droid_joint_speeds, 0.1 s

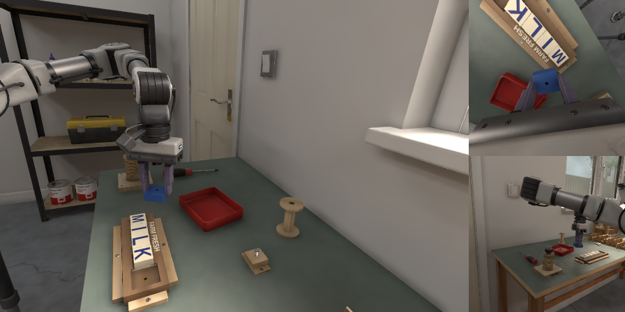R joints -41 104 92 128 80 81 34, 582 -147 900, -1 1 -100, -86 50 2, 43. Torso joints 614. Base. Camera 527 -677 1170, 40 85 -34, 91 -41 5

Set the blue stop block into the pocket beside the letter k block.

[0.92, 0.08, 0.17, -0.32, -0.07, -0.07, -1.63, 0.70, 0.000, 0.000, 0.000, 0.00]
